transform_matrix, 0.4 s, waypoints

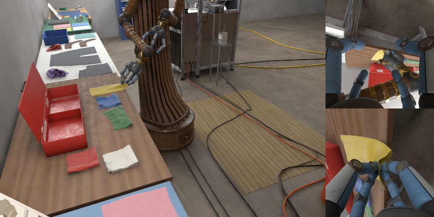R 44 -594 876, -40 -54 -74, 88 0 -48, 5, tips 0 -13 178, 12 2 178, 2 12 178, -11 -3 178. L 56 -262 1049, -13 -58 -81, 81 41 -42, 99, tips 0 60 179, 59 0 179, 0 -59 179, -60 0 179. Base. Camera 1195 -1753 1599, -50 70 -51, 83 56 -3
right matrix: -0.261 0.879 -0.398 0.044 0.839 0.003 -0.544 -0.594 -0.477 -0.476 -0.739 0.876; gripper: 0.005; thumb: 0.000 -0.013 0.178; index: 0.012 0.002 0.178; middle: 0.002 0.012 0.178; ring: -0.011 -0.003 0.178
left matrix: -0.569 0.813 -0.127 0.056 0.709 0.407 -0.576 -0.262 -0.417 -0.418 -0.807 1.049; gripper: 0.099; thumb: 0.000 0.060 0.179; index: 0.059 0.000 0.179; middle: 0.000 -0.059 0.179; ring: -0.060 0.000 0.179
base: 0.000 0.000 0.000

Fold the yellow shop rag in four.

right matrix: -0.261 0.879 -0.398 0.054 0.839 0.003 -0.544 -0.578 -0.477 -0.476 -0.739 0.884; gripper: 0.000; thumb: 0.000 -0.002 0.171; index: -0.006 0.000 0.168; middle: 0.000 -0.005 0.168; ring: 0.005 0.000 0.168
left matrix: -0.568 0.813 -0.129 0.056 0.707 0.401 -0.583 -0.262 -0.422 -0.422 -0.802 1.049; gripper: 0.100; index: 0.060 0.000 0.179; middle: 0.000 -0.060 0.179
